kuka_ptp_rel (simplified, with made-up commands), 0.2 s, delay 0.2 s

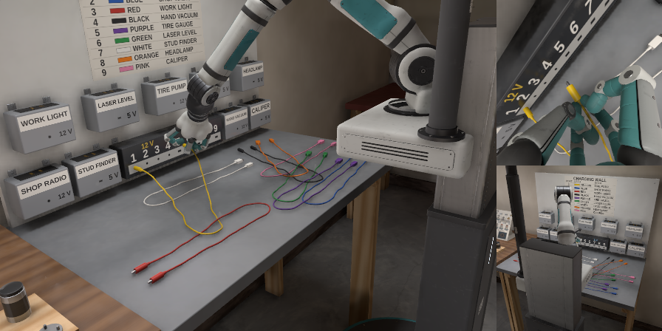R joints -31 40 101 -63 30 -79, 665 231 112, 55 -19 -81, -78 22 -58, 15, tips 0 28 100, 26 -8 108, 9 3 143, -8 2 139, -26 -9 108. Torso joints 752. Base. Camera -284 1068 526, 60 -71 -36, -77 -63 -5

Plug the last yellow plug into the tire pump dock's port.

PTP_REL {A1 1.45, A2 -7.21, A3 4.55, A4 6.94, A5 -1.32, A6 -11.11}
GRIP(0.0)
